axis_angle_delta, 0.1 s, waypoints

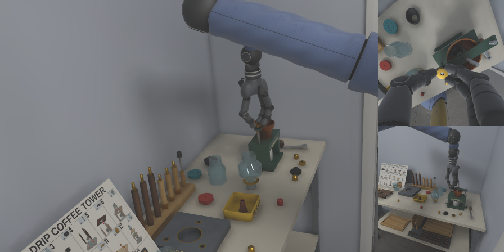R 423 -847 989, -1 0 -100, -85 -53 0, 17, tips 0 -21 176, 15 18 177, -15 20 178. Base. Camera 506 687 1620, 11 -92 -37, -99 -6 -13

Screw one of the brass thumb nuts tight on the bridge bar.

position: 0.0 0.0 0.0; rotation: -0.02 0.00 -1.00 33.5; gripper: 0.2; thumb: 0.0 0.8 -0.3; index: 0.0 -0.4 -0.1; middle: 0.0 -0.6 -0.2
base: 0.0 0.0 0.0
